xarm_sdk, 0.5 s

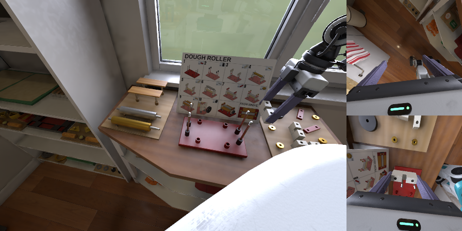R 277 -518 1032, 12 13 -99, -74 67 0, 83. L 359 340 1063, 0 0 -100, 13 -99 0, 128. Head -30 45. Camera 140 -41 1363, 61 -35 -71, -50 -87 0
right.set_servo_cartesian([276.8, -518.1, 1032.4, -179.9, 9.9, -132.1])
right.set_gripper_position(554)
left.set_servo_cartesian([359.5, 339.9, 1062.5, -180.0, 0.0, 7.5])
left.set_gripper_position(850)
head.move(-29.9, 45.0)

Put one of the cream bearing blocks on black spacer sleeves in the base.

right.set_servo_cartesian([295.1, -457.5, 1052.6, -179.9, 9.9, -131.5])
right.set_gripper_position(488)
left.set_servo_cartesian([359.7, 339.9, 1063.2, -180.0, 0.0, 7.4])
head.move(-29.8, 45.0)
